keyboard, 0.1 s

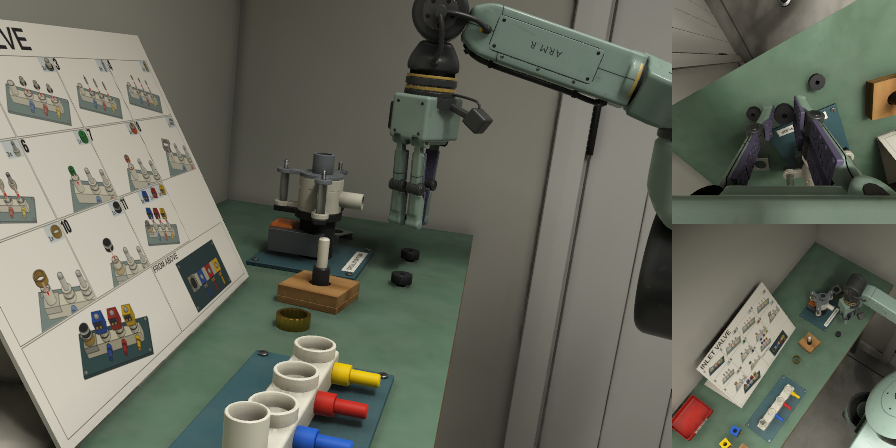R 119 178 931, -1 100 0, -62 0 -78, 24. Base. Camera 261, 2 21 98, 99 -10 0

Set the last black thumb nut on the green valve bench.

> d3 f17 s1 e1 x4
